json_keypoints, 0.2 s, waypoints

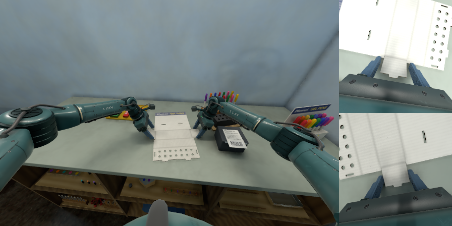R 582 -205 15, 1 34 -94, 100 -2 0, 67. L 584 58 34, 0 -44 -90, -100 1 -1, 76. Base. Head -4 36. Camera 116 -7 494, 81 -6 -58, -8 -100 0
{"right": {"points": [581.4, -246.0, 127.5, 538.7, -204.6, 14.7, 625.4, -205.9, 14.7]}, "left": {"points": [584.1, 110.3, 141.7, 536.4, 58.1, 33.5, 632.5, 57.5, 34.1]}, "base": [0.0, 0.0, 0.000], "head": [-0.078, 0.621]}

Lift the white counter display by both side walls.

{"right": {"points": [580.4, -245.2, 124.5, 539.1, -202.9, 11.7, 624.1, -205.2, 11.8]}, "left": {"points": [584.8, 144.3, 119.1, 536.6, 69.8, 25.0, 632.7, 69.2, 25.3]}, "base": [0.4, -0.6, 0.000], "head": [-0.078, 0.620]}
